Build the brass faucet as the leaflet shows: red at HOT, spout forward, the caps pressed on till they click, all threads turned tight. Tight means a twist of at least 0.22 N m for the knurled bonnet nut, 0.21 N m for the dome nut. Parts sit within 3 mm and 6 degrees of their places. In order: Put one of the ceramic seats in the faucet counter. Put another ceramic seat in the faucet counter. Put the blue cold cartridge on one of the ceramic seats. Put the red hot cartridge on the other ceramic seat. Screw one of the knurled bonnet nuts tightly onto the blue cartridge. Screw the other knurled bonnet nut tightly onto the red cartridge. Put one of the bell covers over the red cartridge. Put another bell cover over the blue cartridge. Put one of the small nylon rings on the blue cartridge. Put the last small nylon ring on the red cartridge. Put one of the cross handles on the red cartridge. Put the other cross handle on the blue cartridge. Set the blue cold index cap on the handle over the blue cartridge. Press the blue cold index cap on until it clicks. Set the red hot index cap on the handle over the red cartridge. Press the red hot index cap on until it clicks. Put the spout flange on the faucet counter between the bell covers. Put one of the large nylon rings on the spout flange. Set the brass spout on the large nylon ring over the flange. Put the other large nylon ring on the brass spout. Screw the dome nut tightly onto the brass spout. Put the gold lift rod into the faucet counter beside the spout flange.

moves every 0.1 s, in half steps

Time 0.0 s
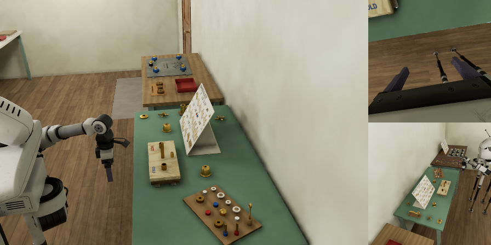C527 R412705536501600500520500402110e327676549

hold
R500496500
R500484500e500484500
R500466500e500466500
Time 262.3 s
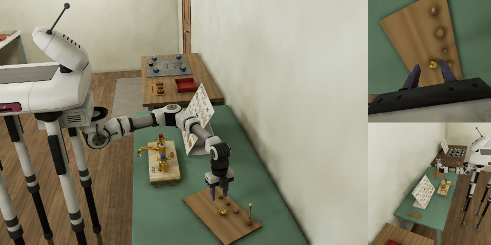C527 R526731523500600500592500540048e479670600

R532522455499520498500
R517524479499512498500
R508516494
hold
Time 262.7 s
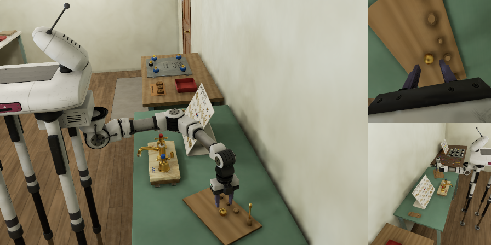C527 R531736516501600499595499530048e481673592

hold
hold
hold
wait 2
R498520501
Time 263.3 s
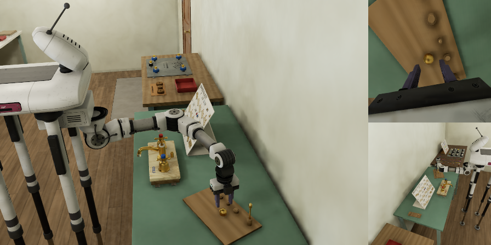C527 R531736517502600499595499530048e481673592

R496540501
R496548501500500503500
R497542500
R500532500
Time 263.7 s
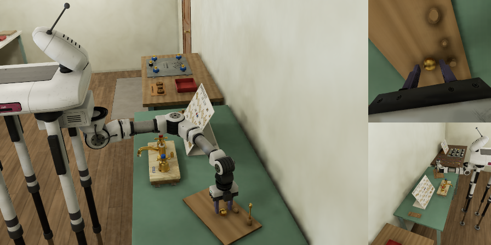C527 R530746517500600499595500530048e481677592

R500522500
R500512500
R500504500
hold
R500500500500500500471
hold
R500500500
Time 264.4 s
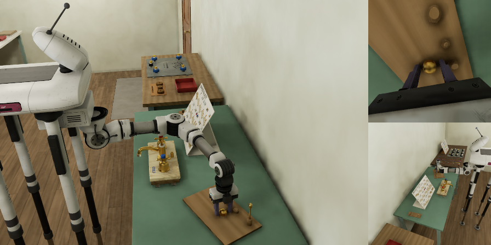C527 R531748517500600499595500530048e481679592

hold
hold
hold
hold
hold
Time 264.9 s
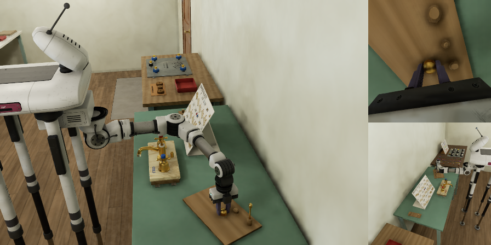C527 R531748517500600499595500530030e481679592

R496474505500494500500
R490450514500486500500
R475442537500476500500
R458452559500466500500
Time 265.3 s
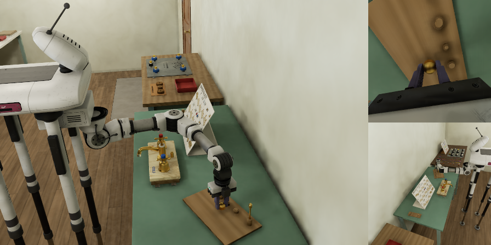C527 R528740520501600499592500539030e480674597

R450462572500462500500e467486582
R448470576500462500500e461492584
R446474577500462503500e458488579
R446474577500462503500e450478579
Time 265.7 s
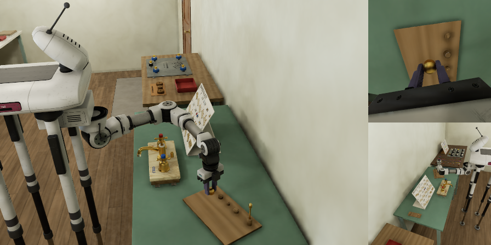C527 R517733536501600499577500563030e472671615

R446474577501462502500e449480573
R444474576501462502500
R446474577500462500500
R446474577500464500500
